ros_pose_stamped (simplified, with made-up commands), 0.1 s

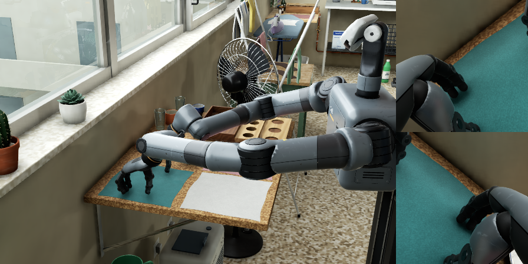R 695 -160 18, 2 5 -100, 99 -15 1, 52, tips 17 12 124, 27 81 125, 6 81 124, -16 81 121. L 736 0 24, 2 -6 -100, -97 26 -4, 52, tips 17 -12 124, 27 -81 125, 6 -81 125, -16 -81 121. Base. Camera 448 1346 794, 6 -92 -39, -100 -7 0
right_pose: {position: {x: 0.6949, y: -0.1605, z: 0.0175}, orientation: {x: -0.758, y: -0.652, z: -0.023, w: 0.012}}
right_gripper: {position: 0.0519}
right_thumb: {thumb_x: 0.0171, thumb_y: 0.0125, thumb_z: 0.1240}
right_index: {index_x: 0.0266, index_y: 0.0808, index_z: 0.1246}
right_middle: {middle_x: 0.0056, middle_y: 0.0810, middle_z: 0.1244}
right_ring: {ring_x: -0.0157, ring_y: 0.0814, ring_z: 0.1211}
left_pose: {position: {x: 0.7361, y: 0.0002, z: 0.0242}, orientation: {x: 0.609, y: -0.792, z: 0.032, w: 0.012}}
left_gripper: {position: 0.0520}
left_thumb: {thumb_x: 0.0170, thumb_y: -0.0125, thumb_z: 0.1239}
left_index: {index_x: 0.0266, index_y: -0.0808, index_z: 0.1248}
left_middle: {middle_x: 0.0056, middle_y: -0.0812, middle_z: 0.1247}
left_ring: {ring_x: -0.0157, ring_y: -0.0814, ring_z: 0.1211}
base: {forward: 0.0000, left: 0.0000, turn_left: 0.000}

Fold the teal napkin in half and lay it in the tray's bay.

right_pose: {position: {x: 0.6952, y: -0.1605, z: 0.0145}, orientation: {x: -0.758, y: -0.652, z: -0.024, w: 0.012}}
right_gripper: {position: 0.0520}
right_thumb: {thumb_x: 0.0172, thumb_y: 0.0122, thumb_z: 0.1240}
right_index: {index_x: 0.0265, index_y: 0.0809, index_z: 0.1246}
right_middle: {middle_x: 0.0056, middle_y: 0.0804, middle_z: 0.1247}
right_ring: {ring_x: -0.0159, ring_y: 0.0812, ring_z: 0.1211}
left_pose: {position: {x: 0.7352, y: 0.0000, z: 0.0197}, orientation: {x: 0.609, y: -0.792, z: 0.032, w: 0.012}}
left_gripper: {position: 0.0527}
left_thumb: {thumb_x: 0.0171, thumb_y: -0.0122, thumb_z: 0.1239}
left_index: {index_x: 0.0265, index_y: -0.0807, index_z: 0.1248}
left_middle: {middle_x: 0.0056, middle_y: -0.0816, middle_z: 0.1247}
left_ring: {ring_x: -0.0159, ring_y: -0.0812, ring_z: 0.1210}
